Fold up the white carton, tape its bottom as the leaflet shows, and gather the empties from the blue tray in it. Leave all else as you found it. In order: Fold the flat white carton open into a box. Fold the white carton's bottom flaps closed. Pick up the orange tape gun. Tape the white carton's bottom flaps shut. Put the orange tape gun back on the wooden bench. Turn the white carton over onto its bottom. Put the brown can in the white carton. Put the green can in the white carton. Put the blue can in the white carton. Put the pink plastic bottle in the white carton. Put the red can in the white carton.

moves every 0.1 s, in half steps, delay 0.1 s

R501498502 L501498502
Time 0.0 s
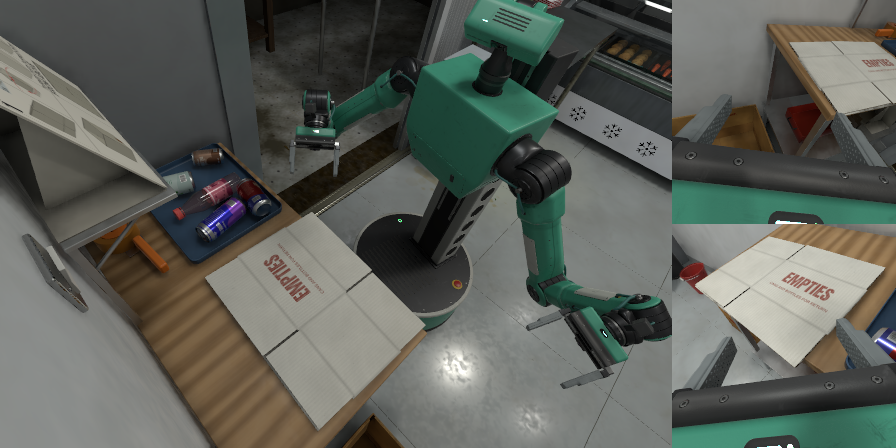C553 R498678426500545411400501500110e510721537 L623678306410536474471497596110e685732375

R501496502 L501494502
R501488502e500490500 L501488502e500490500
R501478502e501478502 L501478502e498478501
R503468503e503468500 L500468503e500468503
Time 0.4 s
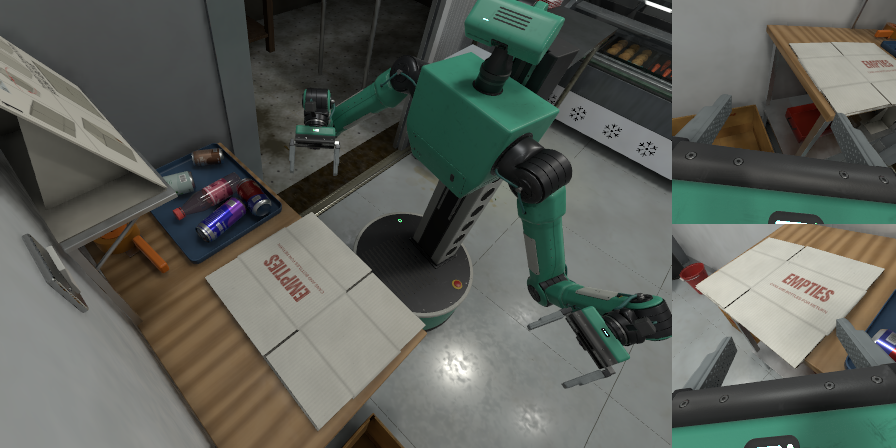C553 R498676426500545411400501500110e510720537 L623676306410536474471497596110e685731375

R503460503e500462500 L501460504e500462500
R500452503e495456497 L503450503e501456494
R500446503e492454493 L501444502e502454490
R501452502e496456498 L501452502e502456496
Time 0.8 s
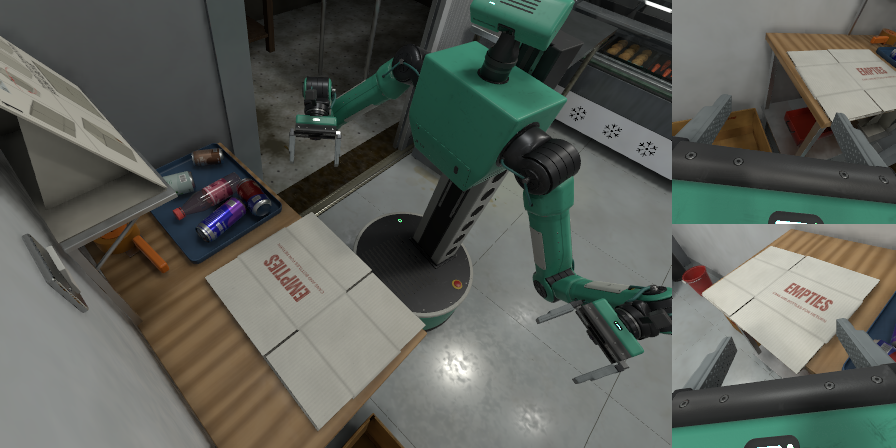C553 R498667426500545411400501500110e509712536 L624667306410536474471497596110e685723374

R501458502e500458500 L501458502e500458500
R501460502e501460502 L500458503e498460501
R501458502e500460500 L500456503e500460500
R501456502e499458498 L501456502e502458499
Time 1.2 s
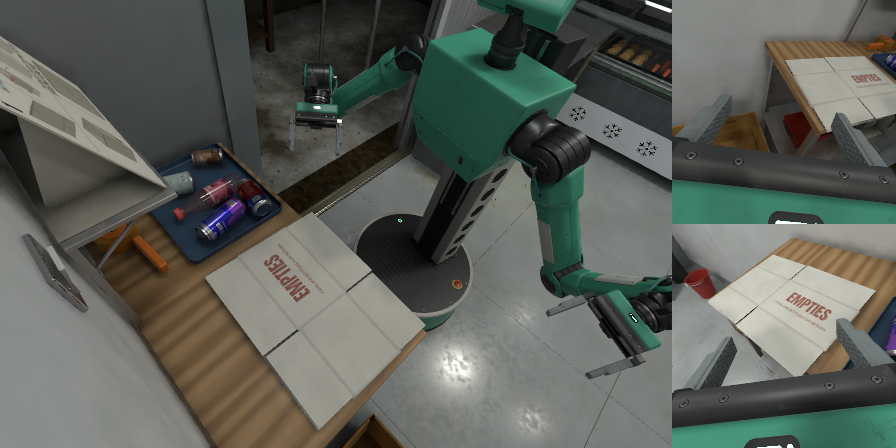C553 R498657426500545411400501500110e509703536 L623657306410536474471497596110e685713374

R501458502e502460499 L501458502e500460500
R501456502e500460500 L501458502e498460501
R501458504e501460502 L501460502e498460501
R501458504e501460502 L501458502e500460500
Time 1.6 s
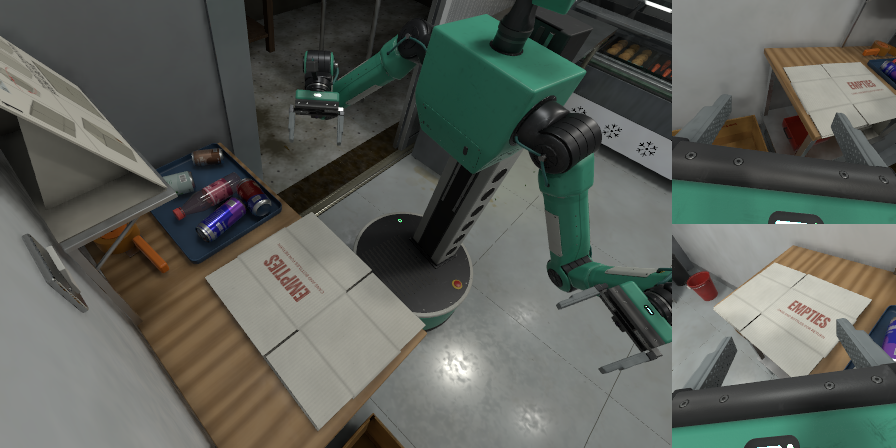C553 R498648426500545411400501500110e509694536 L623648306410536474471497596110e685704374

R501458502e500460500 L501456504e500460500
R501456502e499458498 L501456504e500458500
R501458502e500460500 L501456502e500458500
R501460502e503462500 L501460502e498460501
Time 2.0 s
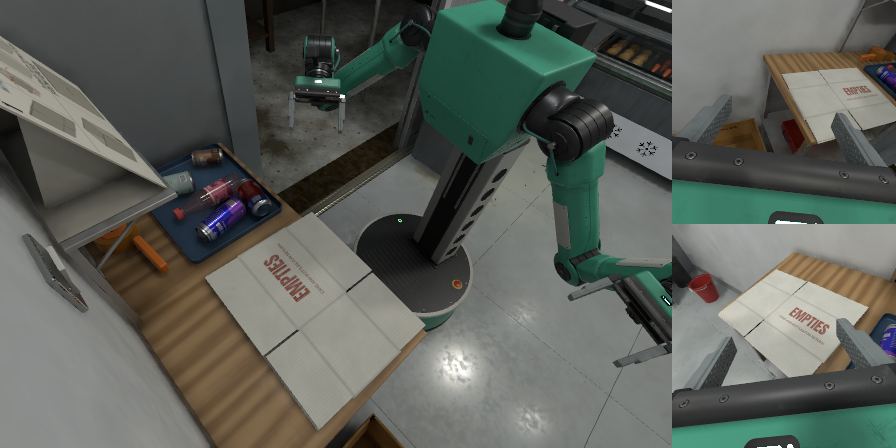C553 R498639426500545411400501500110e509684536 L623639306410536474471497596110e685695374

R501458502e503460500 L501458502e498460501
R500456503e500458500 L501456502e500458500
R501456504e500458500 L501454502e502458499
R503458503e500458500 L501456504e500458500
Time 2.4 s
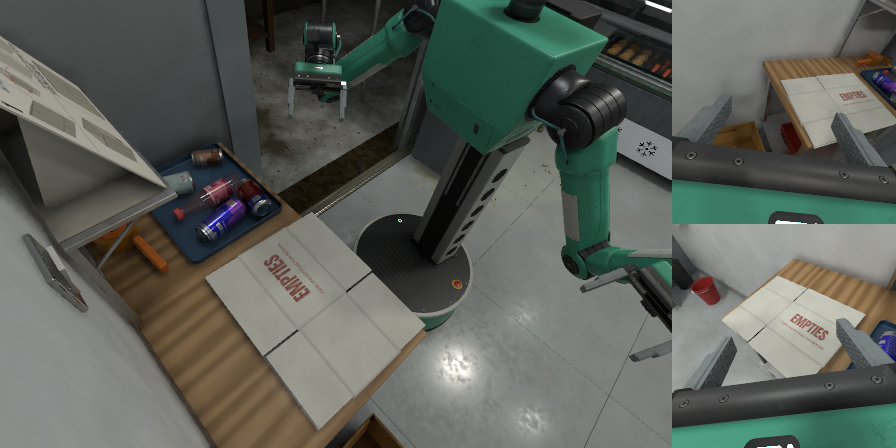C553 R498630426500545411400501500110e509675536 L623630306410536474471497596110e685686374

R501462502e504462502 L501462504e498462504
R501472502e509466505 L501472502e495466509
R501482502e507478505 L501482502e498478507
Re501492502
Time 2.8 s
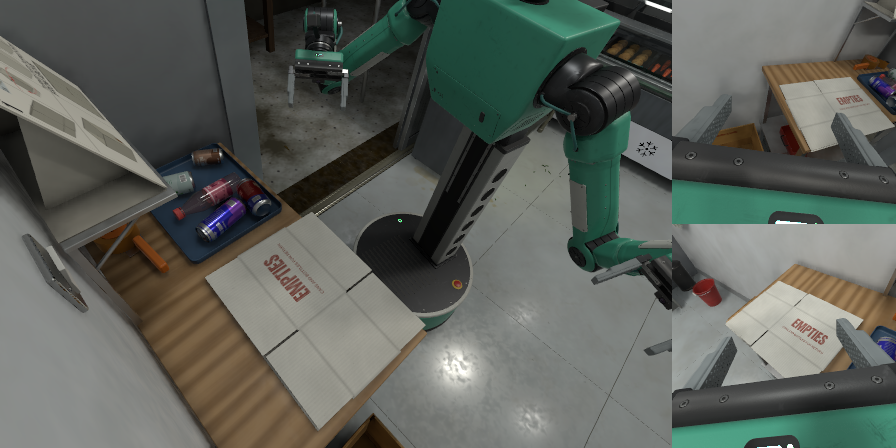C553 R498623426500545411400501500110e510667536 L623623306410536474471497596110e685678375

hold
R500496503 L501496502
hold
hold
B501500502
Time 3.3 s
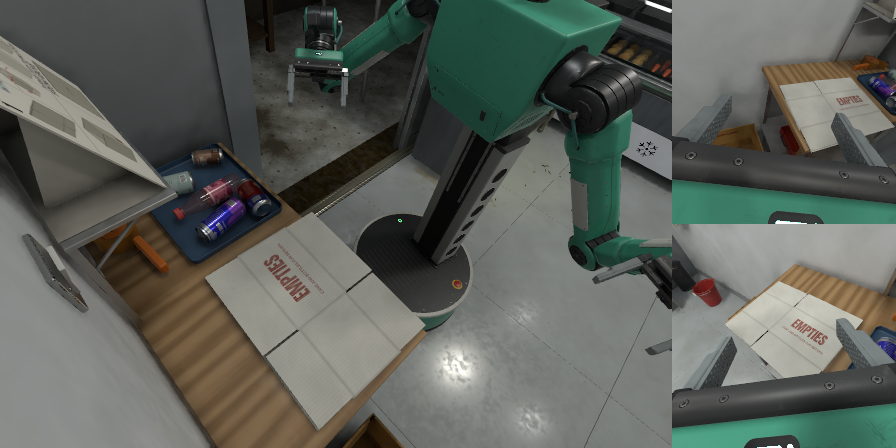C553 R498623426500545411400501500110e510666537 L623623306410536474471497596110e685677375

B510500511
B524501527
B538502543
B547503553
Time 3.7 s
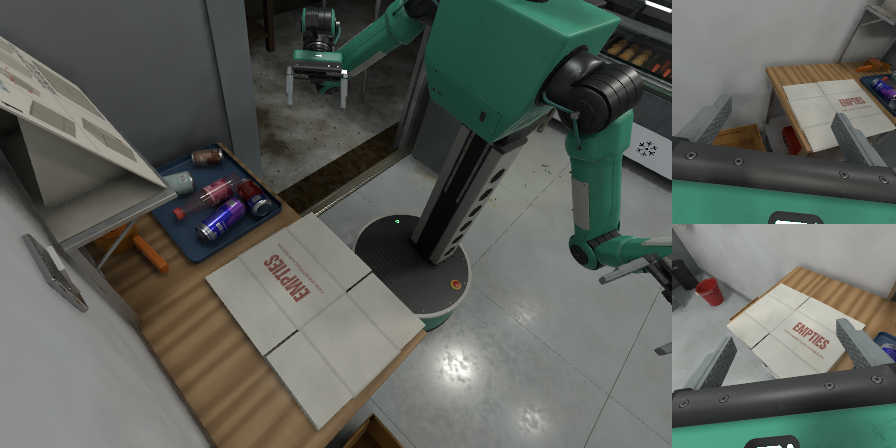C553 R496622417505545411400501495110e497666523 L628622303412535469466497594110e684677375

B550503555
B545503550
B534502539
B519501523
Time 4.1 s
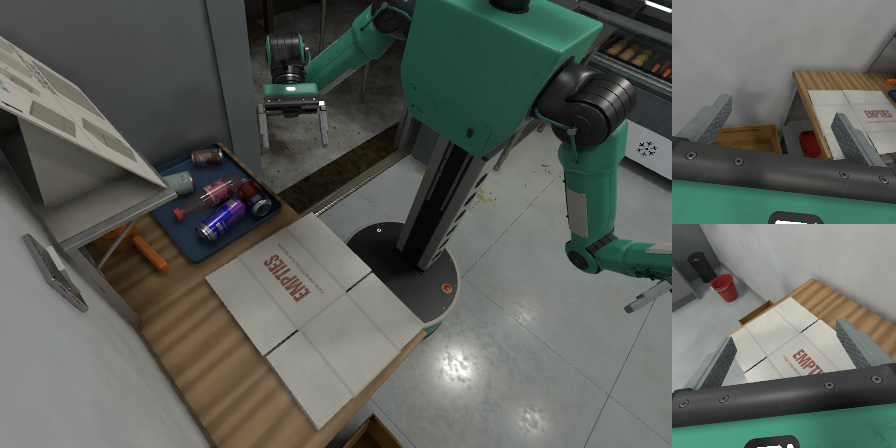C553 R488623386518546413402502481110e479666497 L635623292417536457453497588110e682677374

hold
L502494510
hold
hold
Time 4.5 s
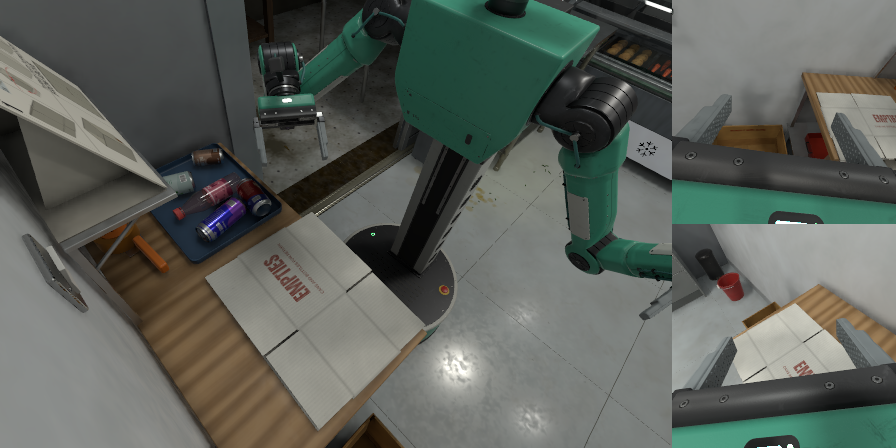C553 R489622379521545413403501477110e474666489 L640622292419536453449497586110e682677374

R496502495
hold
hold
hold
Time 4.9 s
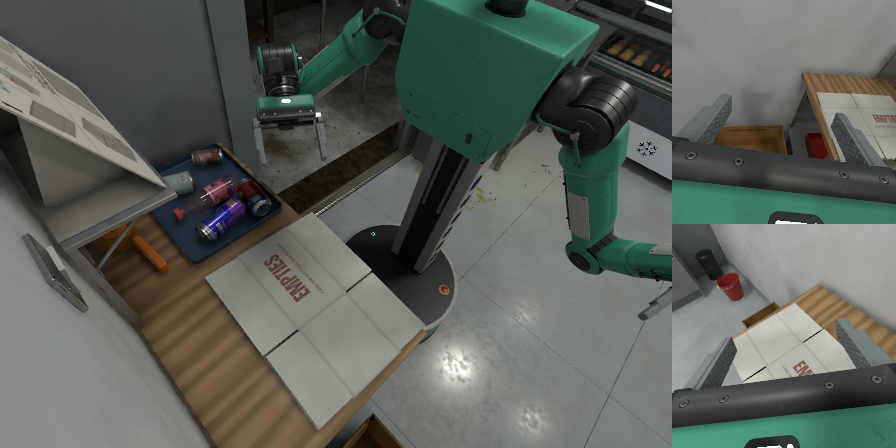C553 R489623379521545414403501477110e474666489 L639623291419536454449497586110e682677373

E493500
E471500
E439500
E411500
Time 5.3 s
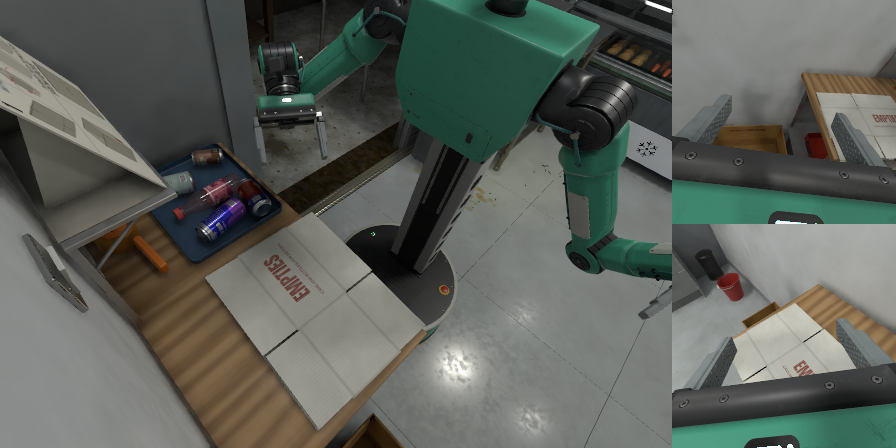C553 R489622379521545413403501477110e474666489 L639623291419536454449497586110e682677373

E396500
E402501
L500498503 E427501
hold
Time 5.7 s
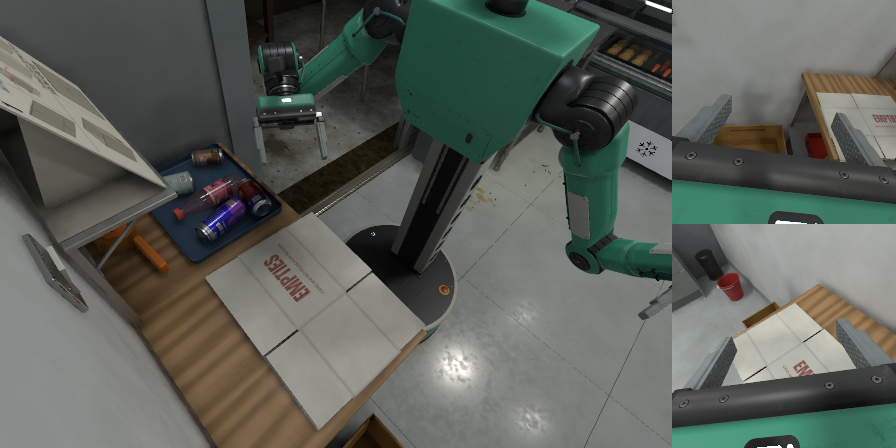C553 R489622379521545413403501477110e474666489 L639623291419536454449497586110e682677373

hold
hold
hold
hold
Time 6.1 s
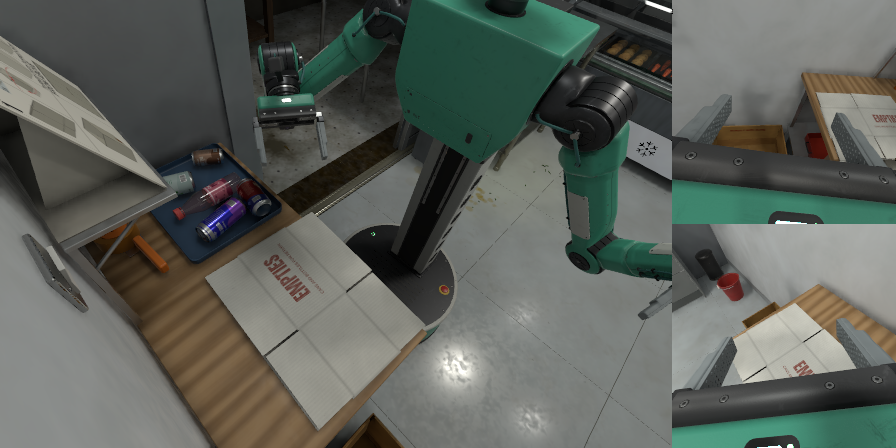C553 R489622379521545413403501477110e474666489 L639623291419536454449497586110e682677373

hold
hold
R525510513500478484494 L470480507511514490494
R547520522502456466489 L441462513522528483487
R550518526503450460500e524520503 L431454517527532479500
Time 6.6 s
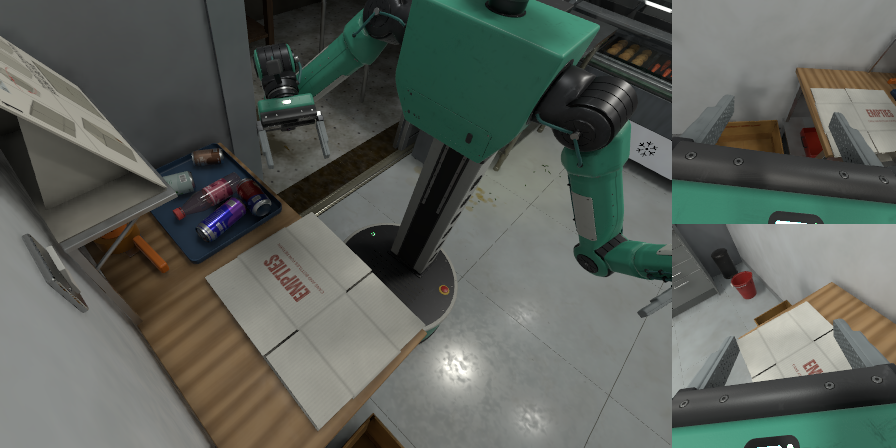C553 R493624381535543417406509466099e475666490 L634620292418542462455494589097e685674370

R544512527503454460495e525522490 L431456517527530479494
R541508529507456455500e526522485 L428460514529528480500
R538504530509458447495 L423468514529524483493
R533500527511462443500 L417472513530520486500
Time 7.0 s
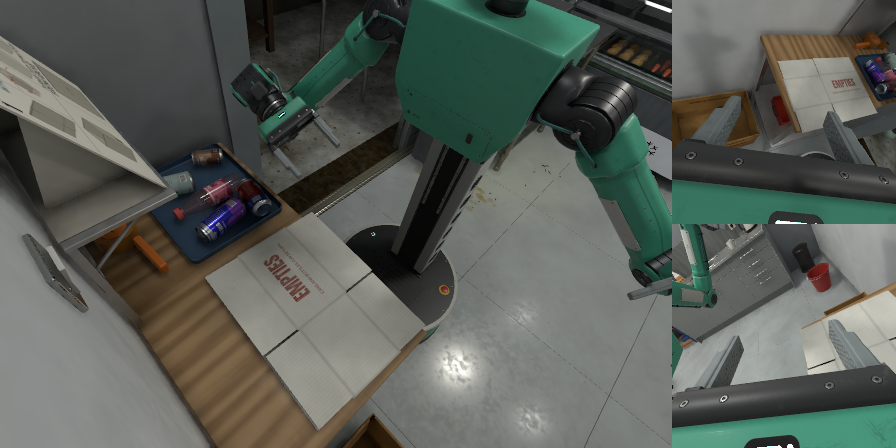C553 R502627386572527437431539438089e480671490 L619612295421560491473479594084e696654349

R528498524516466444495 L413476512531518488493
R521494520517470445500 L413482512531514491500
R516492517518472443496 L412486514531510495493
R513492510520476440500 L410492513532504501500
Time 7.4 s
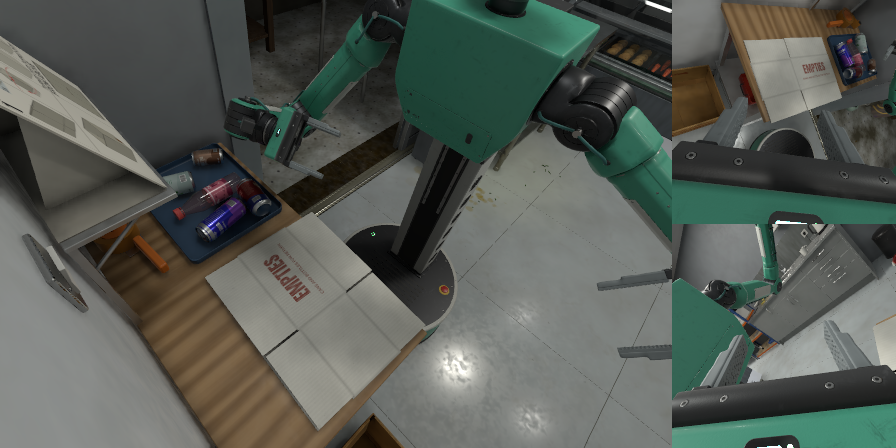C553 R508626390592492461477570433080e489677486 L598608297427566518482457588070e700627329

R509492505524480442495 L412500514534500506494e501414463
R507492500526482443500 L416504514533496511500e501418472
R504492493527484444496 L422504516532494513494e496426476
R503494488532486444500e549522500 L432506515532488520500e494470487
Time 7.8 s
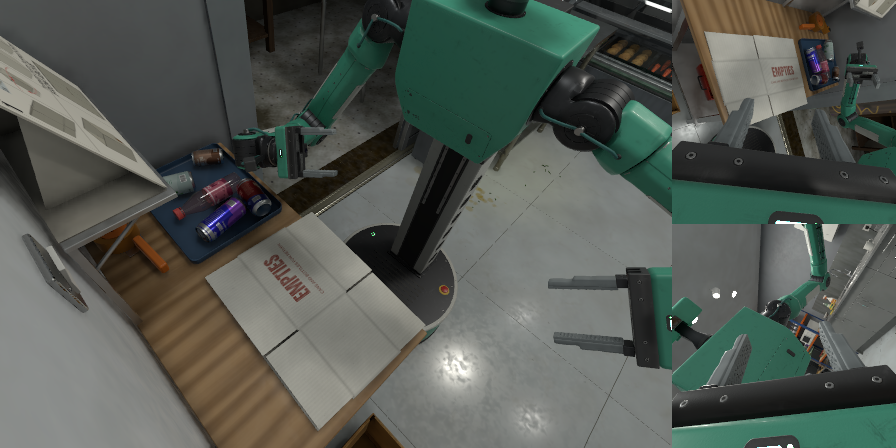C553 R509625390586459469520582447071e499683485 L580609300424556533484435574058e700608322

R500496481534488444495 L440510515535482526495
R498498476535490446500 L447514514535480531500
R499502471539492449495 L449514514532480531495
R499508467542494451500 L449516514532480529500
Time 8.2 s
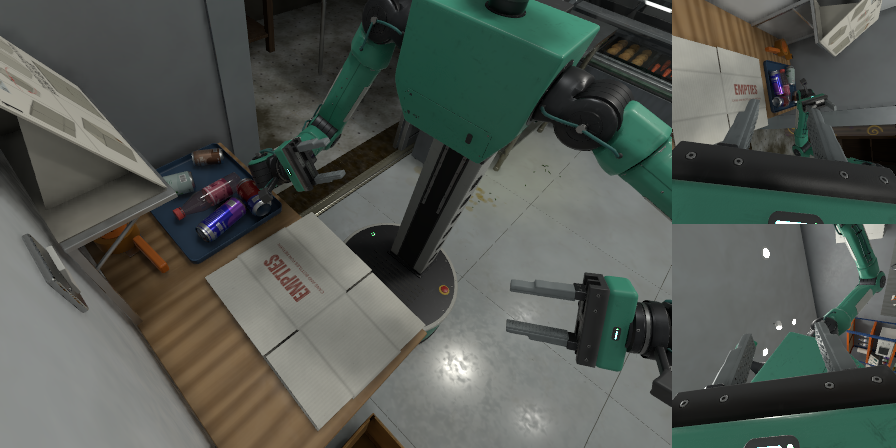C553 R509625384566437460557577473061e508687487 L567612303411531533490415552048e698619323

R500512462546494451494 L446518516533478527493
R502518459549496455500 L443524517532476524500
R506522456548498459495 L440530515532476520493
R508530453551498463500 L438532514533476518500
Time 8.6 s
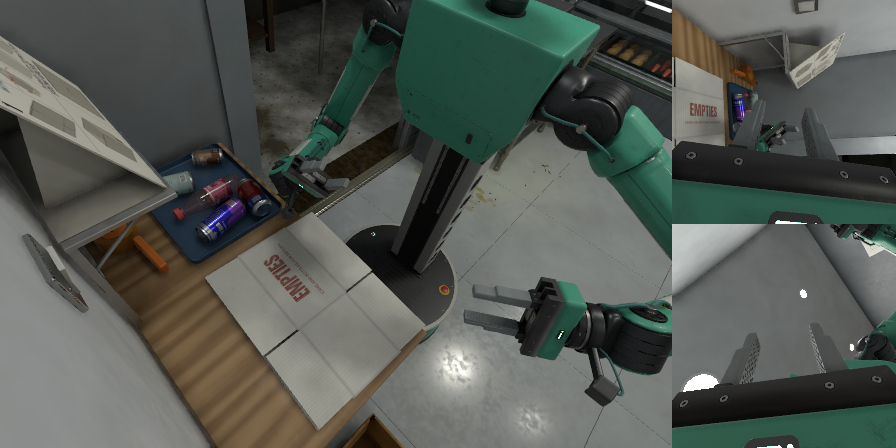C553 R509628375548434442580560497050e512687492 L557617305403510523498405531034e695631326

R512540449556500466500 L433536513532476517494
R520550449556504473500 L434538516526478511500
R525558452555506482500 L436540520521482504494
R528560461550508495500 L441538520517484499500
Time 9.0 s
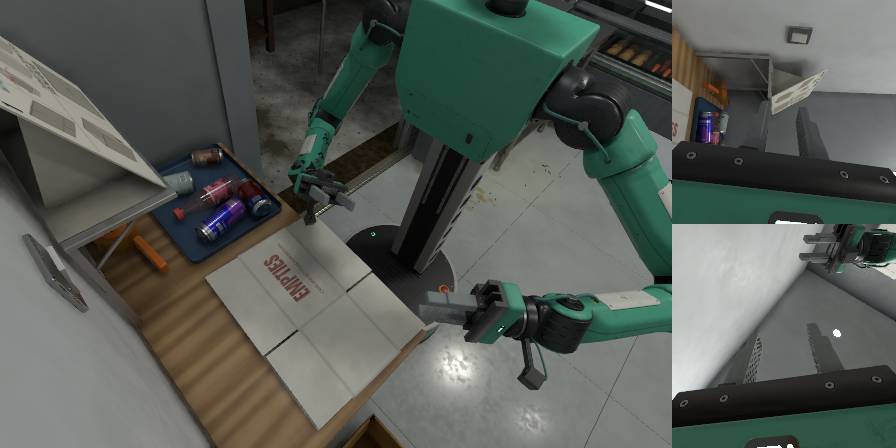C553 R513638363533453418592536516050e507685498 L542625308400496507505401509022e687641326

R529560471542510507500 L444536519515486498496
R532564478542510516500 L445540520514488497500
R535570481541510521500 L447544522512490496500e445460448
R532584487542512523500e380410448 L445550520513490494500
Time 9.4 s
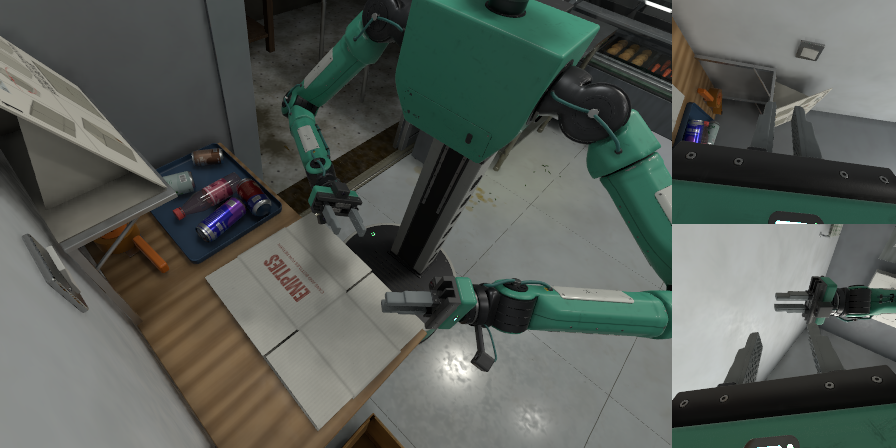C553 R520652356528485405591535521050e486673499 L530634312400497497503400498018e679632315

R533602499544516524500e424438444 L443558528513492489500
R535610512544522527500e457464443 L441558534513492487500
R533604523544524532500 L440562536514488485500
R527594533541524537500 L443564536513484482500
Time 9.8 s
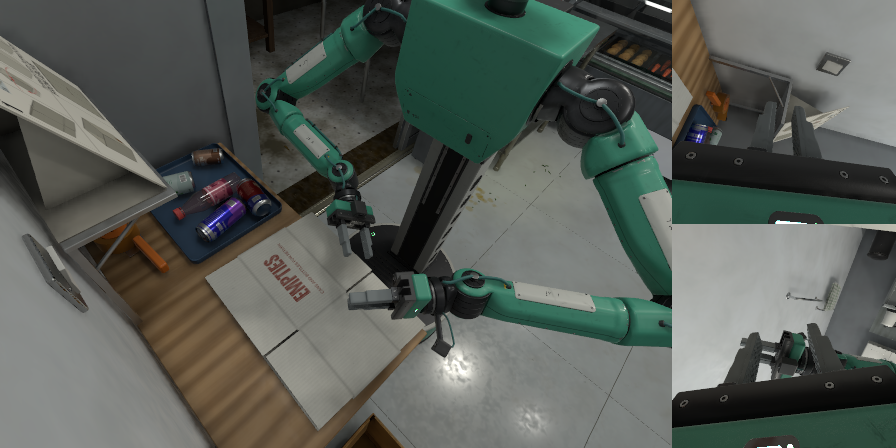C553 R528674356513520403587545521050e468660488 L517647318401505490496401487018e664631307

R522584544538526542500 L445564537513480480500
R522576556532526548500e539538467 L449562537511478474500
R523568570526526553500e550548479 L455562536508480467500
R518562581519524556500e559552499 L460560534504480463500
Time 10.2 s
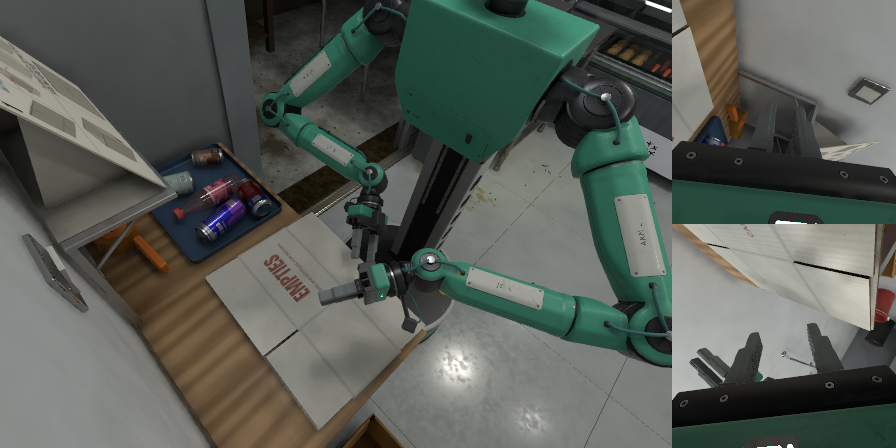C553 R533692366485544412572566520050e472665479 L505661325406523476482404477018e644634303

R511558589510524560500e561550519 L463558534503480460500
R499552591500520561500e551536531 L467552534501480461500
R488550589490516562500e535522538 L475550534495480459500
R478550590481510561500e521512543 L480550532490478459500
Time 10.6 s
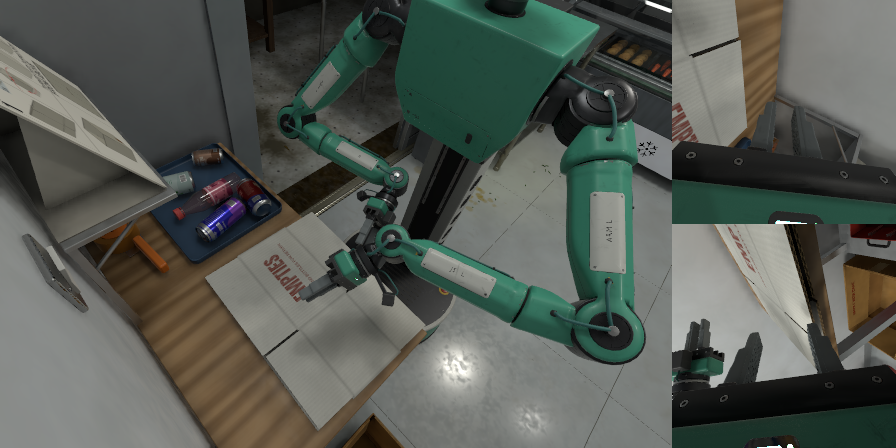C553 R534705385453534419539591516050e484675482 L497674332421549463459413472018e621633303

R475546595475502560500e508502545 L481546531489478460500
R480534579478498547500e501498533 L486534527491484469500
R491516541487498525500 L495516516494492482500
hold
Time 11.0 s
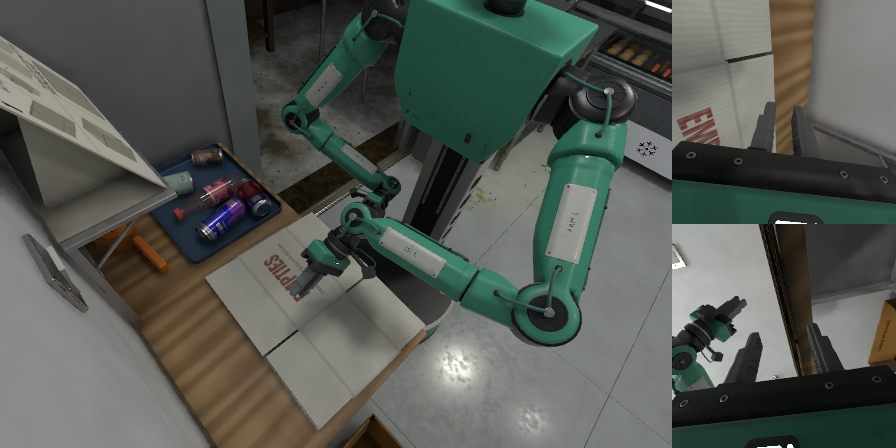C553 R529714403445501417501600500050e487676491 L493683338442564450441424472018e600635309

R504498498 L504498498
hold
hold
hold
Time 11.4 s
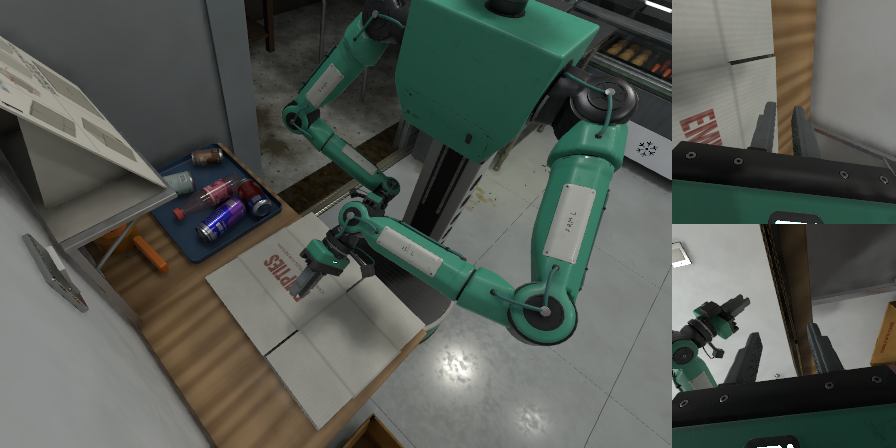C553 R530714403445500417500600500050e487676492 L494684338442564449441425472018e598635310

L502496504
hold
hold
hold
L473520464
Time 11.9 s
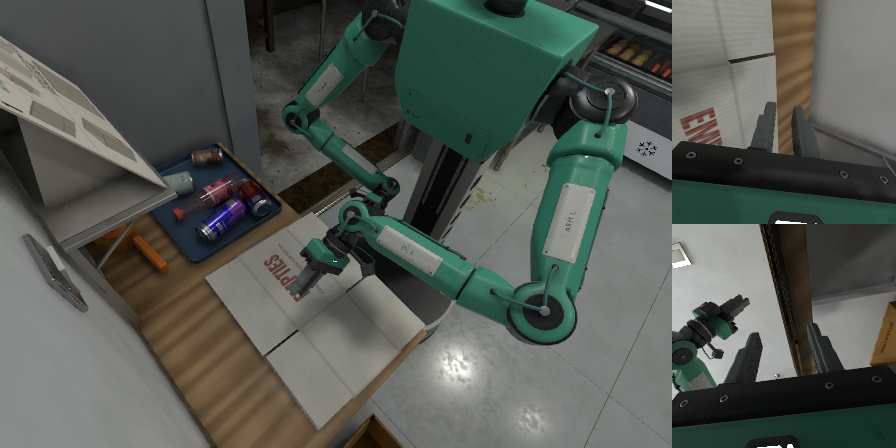C553 R530714403444500417500600500050e487676492 L494683338442564450441425472018e598635310

L443542428
L433552414e477502511
L433552414e467500515
L433550417e462504519
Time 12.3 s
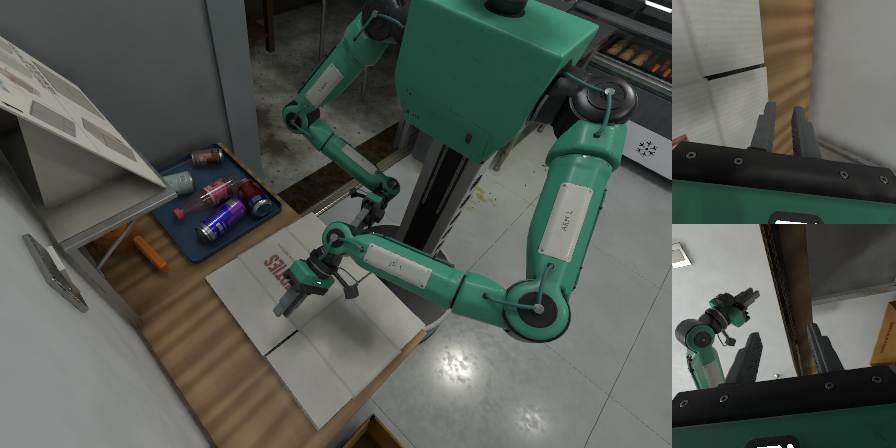C553 R530714403444500417500600500050e487676492 L484691326443564449441425471018e595636311

L439550423e459508524
L454552441
L474552463
L493550489
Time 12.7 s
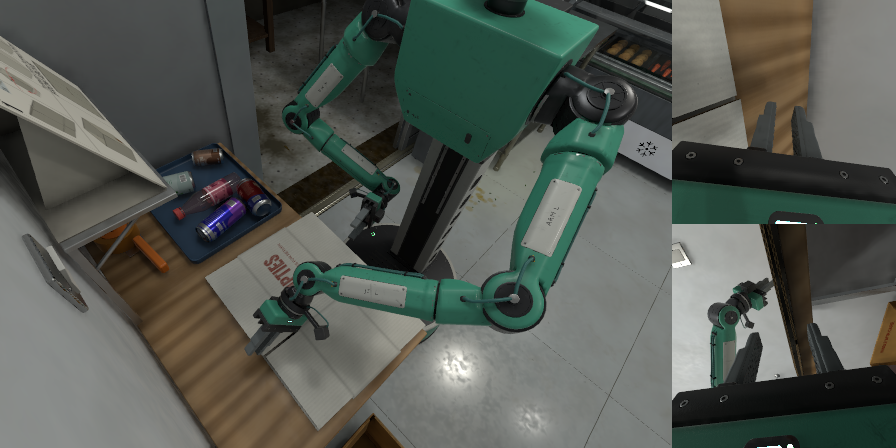C553 R530714403444500417500600500050e487676492 L471703310443564449441425471018e587637316

R500498500 L510542506
R492500490 L529524525
R482500480 L542504535500498500500
R477500476 L548500541
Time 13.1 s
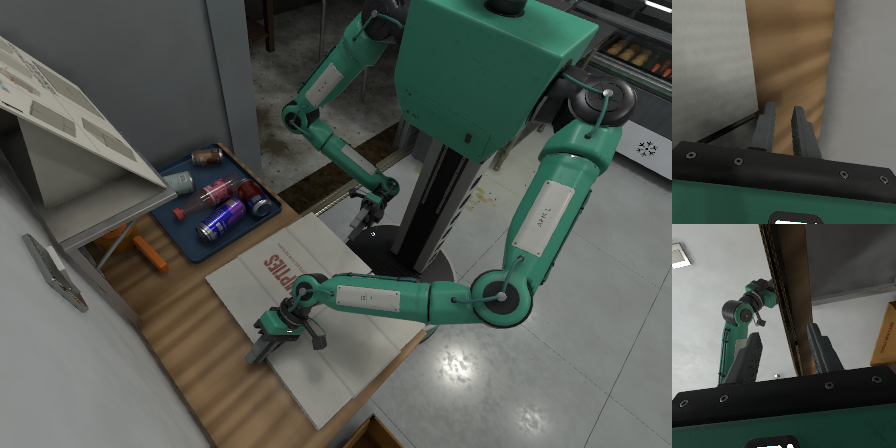C553 R529714402444500417500600500050e487676491 L472712310442564449441425472018e588642319

R474500477 L546494540e529504487
R477500476 L527464526499502502500e519486481
R479500478500500500460 L512436515500502504500e515474476
R487500487500500500460 L524436529497506512500
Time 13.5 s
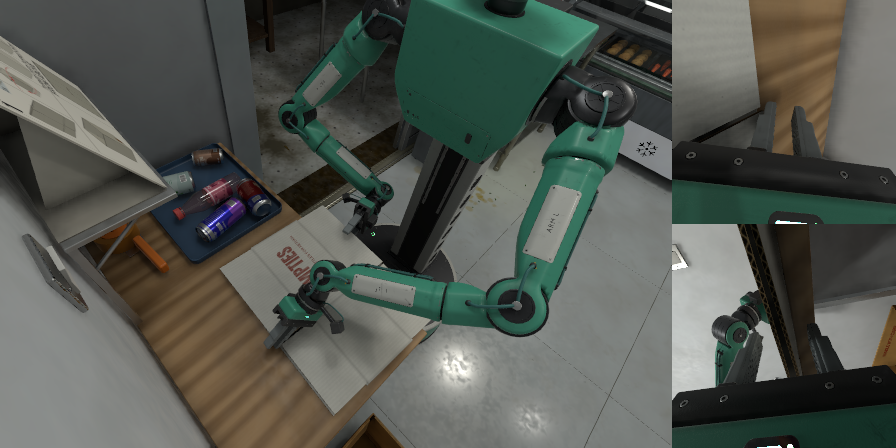C553 R523715397444500417500600500050e484674489 L480709318442564449441424472018e594642315

R495500497500500500462 L547452554494512522500
L565462575491516530500
L576466586490516531500
L578472590489516533500e575534504
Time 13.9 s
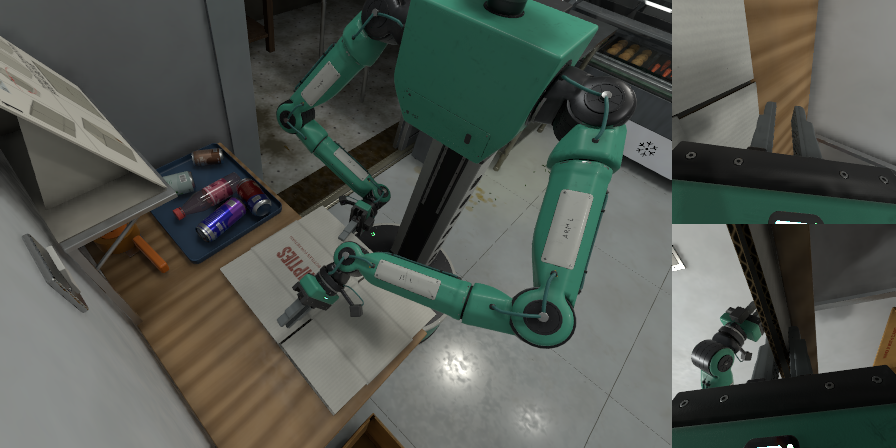C553 R521715395444500417500600500011e483674489 L489697328430553452451415479018e606643311

L580476591489518533500e573532507
R502498501 L581482587491516530500e573534512
R502498501500500500500 L585490583492514528500e571536518
R502494501504500493500 L589496580493514526500e568532518
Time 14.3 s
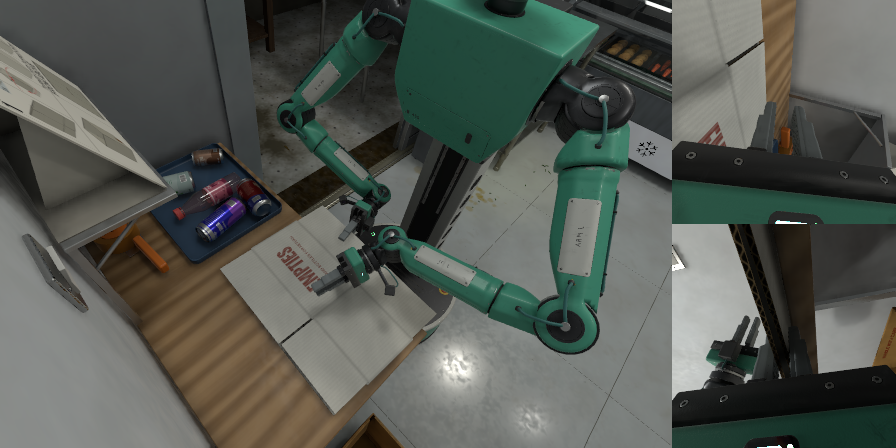C553 R521715395444500417500600501011e483674489 L509692349413529459472404490018e626652314

R502492501510500487500 L593502578493512524500e566528522
R502492501514498485500 L595512575493510519500e563526524
R500492500515498483500 L599520572494508517500e562526526
R500492500513500482500 L601526569496508514500e557524526
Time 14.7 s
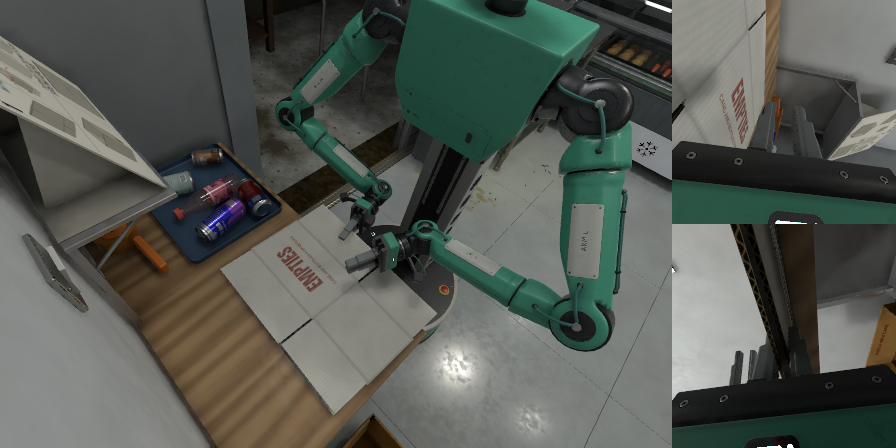C553 R521713395445508417506600506011e482672490 L526692363407515465486401496018e637657317

R500494500515500483500 L601528564495508511500e555518524
R500498500512498488500 L601530562495506511500e552518527
L594534557498506511500e543518529
R502502501 L569544544498504508500e525520527
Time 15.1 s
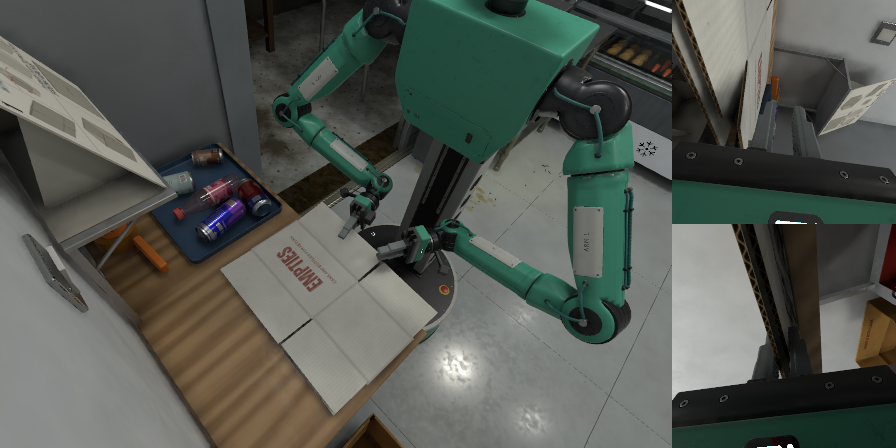C553 R521712395446518418514598512011e480670491 L548698377405505470495400499018e649661323

L546556528499502506500e509522527
R502504501 L520570513e493524524
L502574501
L497546498
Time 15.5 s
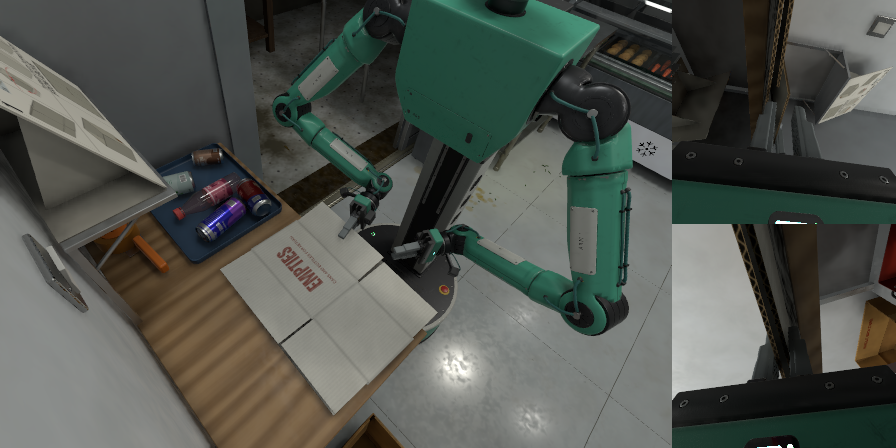C553 R521712395446519418515598512010e480670491 L559712384404500472500400500018e651667330

L500516500
hold
hold
L500498500
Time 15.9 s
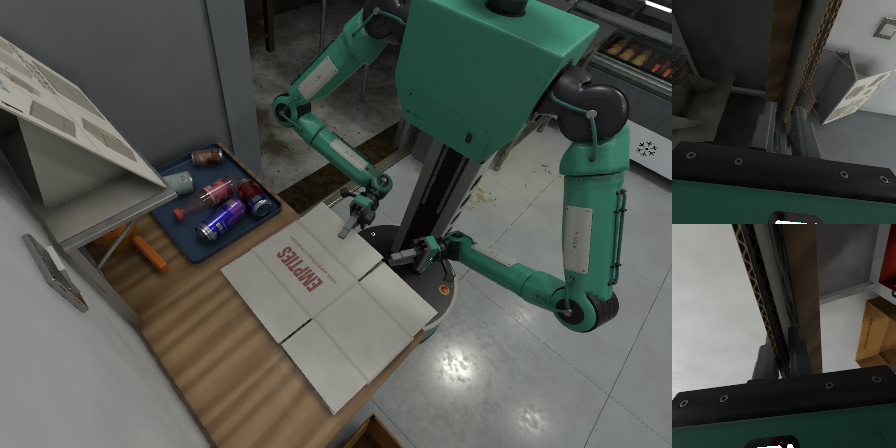C553 R521712395446518418515598512010e480670491 L559717384404500471500400499018e650668331

hold
L500498500
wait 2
L484492488500502500500
L469486478
L463488480
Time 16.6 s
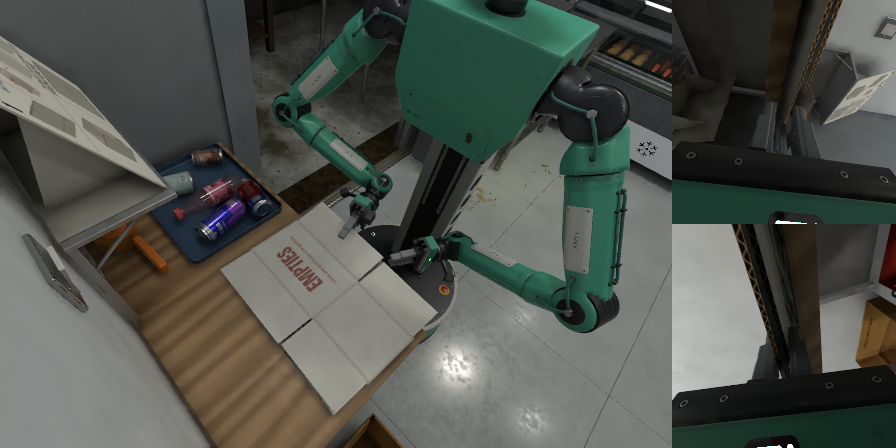C553 R521712395446519418515598512010e480670491 L558716383404500472500400500018e650667330

L462494489
L463498491e473500495
L463498491500502500482
L470494496
